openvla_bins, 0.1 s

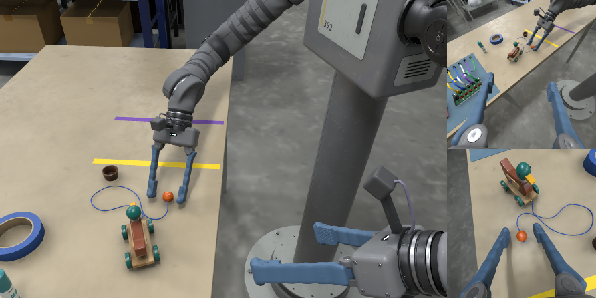R -133 105 861, -16 99 0, -97 -16 17, 56. L 98 142 508, -63 15 76, 74 -20 65, 124. Camera 656, 1 -77 -64

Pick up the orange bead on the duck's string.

128 128 128 128 128 128 37 128 128 128 128 128 128 255
